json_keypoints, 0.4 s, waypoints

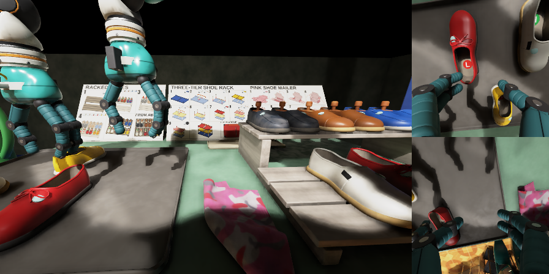R 480 137 142, -1 1 -100, -16 -99 0, 61, tips 0 -39 145, 12 38 146, -12 39 147. L 471 316 104, 1 0 -100, 13 99 0, 62, tips 0 40 145, 12 -39 146, -12 -40 146. Base. Head 0 15. Camera 190 0 201, 97 0 -26, 0 -100 0
{"right": {"points": [481.0, 136.4, 262.4, 486.4, 176.9, 142.6, 473.7, 97.4, 142.2], "thumb": [0.0, -39.3, 145.3], "index": [11.5, 38.1, 146.3], "middle": [-11.5, 38.5, 146.5]}, "left": {"points": [470.1, 316.0, 223.5, 476.7, 357.2, 103.7, 466.0, 275.4, 103.4], "thumb": [0.0, 40.4, 145.4], "index": [11.5, -39.0, 146.2], "middle": [-11.5, -39.5, 146.1]}, "base": [0.0, 0.0, 0.000], "head": [-0.001, 0.263]}

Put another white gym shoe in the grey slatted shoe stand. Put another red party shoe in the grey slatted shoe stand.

{"right": {"points": [480.2, 136.4, 262.8, 485.8, 177.1, 143.0, 473.1, 97.4, 142.6], "thumb": [0.0, -39.5, 145.3], "index": [11.5, 37.6, 146.4], "middle": [-11.5, 38.0, 146.6]}, "left": {"points": [469.5, 316.2, 224.1, 476.1, 357.6, 104.2, 465.3, 275.3, 103.9], "index": [11.5, -39.3, 146.3], "middle": [-11.5, -39.9, 146.1]}, "base": [-7.8, 31.0, 0.181]}
